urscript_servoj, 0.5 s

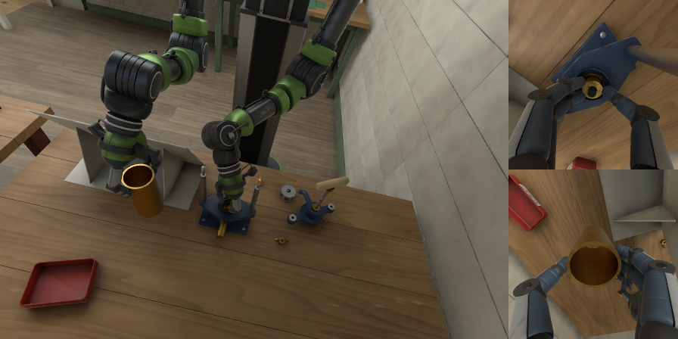R joints -5 17 99 -11 -78 -165, 620 -199 249, 0 0 -100, -98 21 0, 61, tips 0 -40 145, 12 38 146, -12 39 147. L joints -33 16 73 -39 -80 -101, 537 3 87, 0 0 -100, 75 67 0, 23, tips 0 21 145, 12 -20 146, -12 -18 147. Torso joints 724. Base. Camera 903 57 742, -62 0 -79, -18 97 14
servoj([-0.0794, 0.2953, 1.7312, -0.1900, -1.3531, -2.8729]) # right
rq_move(131) # right
set_thumb([0.000, -0.040, 0.145]) # right
set_index([0.012, 0.038, 0.146]) # right
set_middle([-0.012, 0.039, 0.147]) # right
servoj([-0.5808, 0.2758, 1.2786, -0.6805, -1.3884, -1.7594]) # left
rq_move(208) # left
set_thumb([0.000, 0.021, 0.145]) # left
set_index([0.012, -0.020, 0.146]) # left
set_middle([-0.012, -0.018, 0.147]) # left
set_torso([0.724])
set_base([0.000, 0.000, 0.0000])

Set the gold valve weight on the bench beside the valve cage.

servoj([-0.0796, 0.2957, 1.7367, -0.1898, -1.3582, -2.8736]) # right
rq_move(162) # right
set_thumb([0.000, -0.013, 0.139]) # right
set_index([0.012, 0.016, 0.142]) # right
set_middle([-0.012, 0.016, 0.142]) # right
servoj([-0.5910, 0.2532, 1.4032, -0.6732, -1.4738, -1.8155]) # left
rq_move(242) # left
set_thumb([0.000, 0.012, 0.142]) # left
set_index([0.012, -0.014, 0.144]) # left
set_middle([-0.012, -0.013, 0.145]) # left
set_base([0.000, 0.000, -0.0001])
